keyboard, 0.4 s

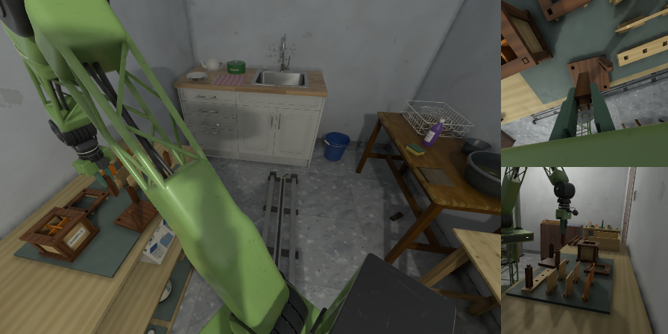R -542 562 570, 0 100 1, 30 -1 95, 21. Base. Camera 767, 0 64 77, 100 0 0

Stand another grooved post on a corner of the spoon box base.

> a11 f70 s35 e1 x21
